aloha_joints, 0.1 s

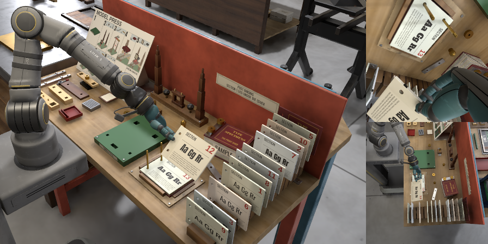R joints -53 28 -93 133 -45 4 -51, 341 -330 1069, -6 -99 -13, 58 7 -81, 0, tips 13 34 104, 17 44 105, 4 44 105. Torso joints 593. Base. Camera -235 -948 1765, 56 57 -60, 72 -69 3
[-0.920, 0.494, -1.617, 2.319, -0.788, 0.070, -0.894, 0.00, 0.013, 0.034, 0.104, 0.017, 0.044, 0.105, 0.004, 0.044, 0.105, 0.593, 0.000, 0.000, 0.000]

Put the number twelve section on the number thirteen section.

[-0.947, 0.432, -1.486, 2.279, -0.790, 0.345, -0.966, 0.00, 0.018, 0.064, 0.086, 0.016, 0.024, 0.093, 0.004, 0.032, 0.098, 0.593, 0.000, 0.000, 0.000]
